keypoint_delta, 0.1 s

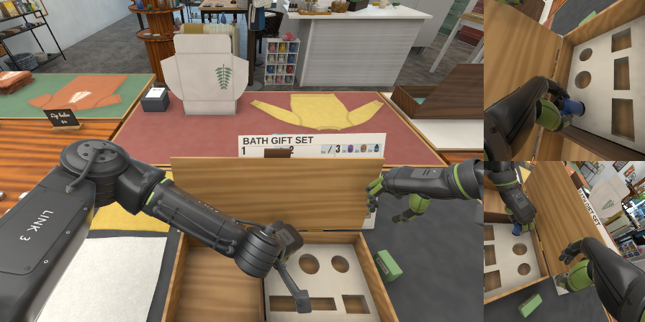R 308 407 276, -1 100 1, -70 -1 71, 30, tips 15 24 124, 24 70 126, 6 69 125, -10 40 66, -21 39 59. L 97 559 250, -10 98 14, -79 1 -61, 28, tips 15 -25 124, 24 -69 125, 6 -67 125, -10 -43 56, -22 -42 51. Base. Head 0 43. Camera 639, 0 68 73, 100 0 0

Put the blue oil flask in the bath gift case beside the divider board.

R500500500503500497497500503t500499500i500500500m500500500r500500500l500501499 L500505500512500509488500491t502476492i497514496m499511496r500500500l501500501 B500500500
